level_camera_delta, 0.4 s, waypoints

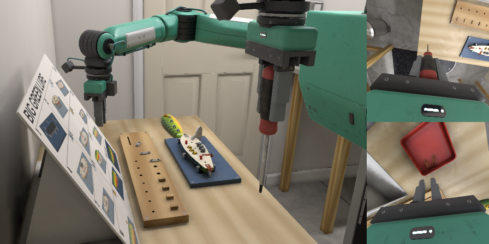R -218 341 932, -1 100 1, 8 0 100, 15. L 133 157 501, 1 100 0, -26 0 96, 29. Base. Camera 387, 1 34 94, 100 -3 0

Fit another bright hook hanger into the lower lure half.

R618505386500448499500 L500500500500500500490 B500500500
